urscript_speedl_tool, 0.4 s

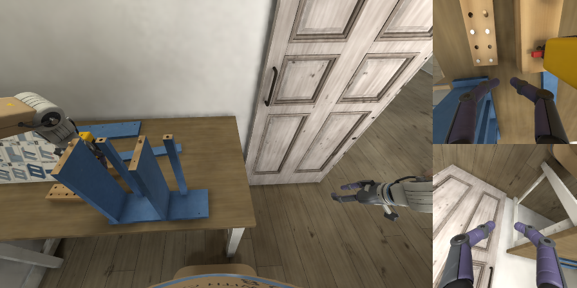R 447 589 293, -18 86 48, -87 9 -49, 34, tips 0 -26 146, 0 25 146. L -431 565 364, 4 100 6, -2 -6 100, 18, tips 0 17 146, 0 -17 146. Base. Camera 675, 0 75 66, 100 0 0

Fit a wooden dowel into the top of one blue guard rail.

speedl(in_tool([0.000, 0.001, -0.001, 0.00, 0.00, 0.00]), a=5) # right
rq_move(186) # right
set_thumb([0.000, 0.000, 0.000]) # right
set_index([0.000, 0.000, 0.000]) # right
speedl(in_tool([0.042, -0.070, 0.053, 0.13, 0.08, 0.00]), a=5) # left
rq_move(219) # left
set_thumb([0.000, 0.000, 0.000]) # left
set_index([0.000, 0.000, 0.000]) # left
set_base([0.000, 0.000, 0.000])
